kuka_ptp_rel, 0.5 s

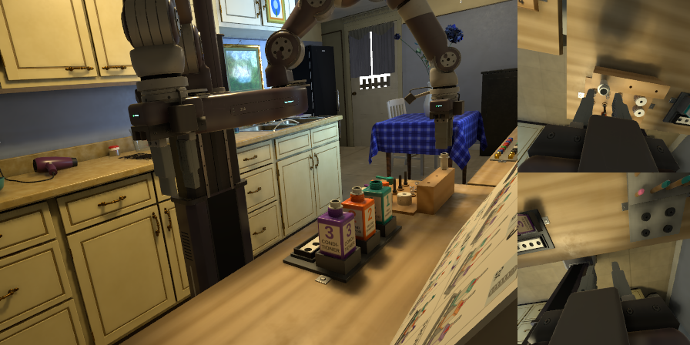R joints 40 22 19 124 0 15 -41, 285 -372 229, -1 1 -100, 1 -100 -1, 30. L joints 29 41 29 81 1 28 -29, 436 390 152, 1 -1 -100, 2 -100 1, 35. Torso joints 877. Base. Camera 715 -634 347, -69 69 -23, 72 68 -11

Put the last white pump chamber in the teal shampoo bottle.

R: PTP_REL {A1 -0.09, A2 -0.06, A3 -0.01, A4 0.05, A5 -0.08, A6 0.00, A7 0.16}
L: PTP_REL {A1 0.21, A2 0.99, A3 0.03, A4 -0.72, A5 0.01, A6 -0.28, A7 -0.21}
